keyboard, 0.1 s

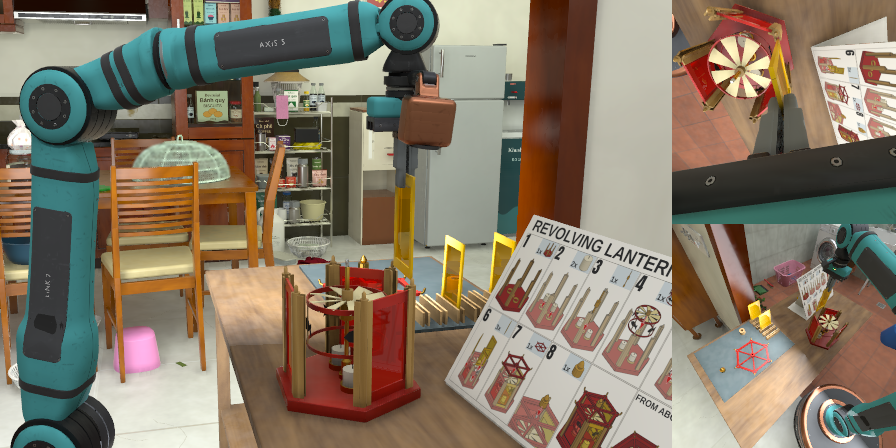R 104 162 1070, 0 100 0, 98 0 21, 3. Camera 491, 0 21 98, 100 -1 0

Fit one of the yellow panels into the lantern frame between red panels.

> f2 x3
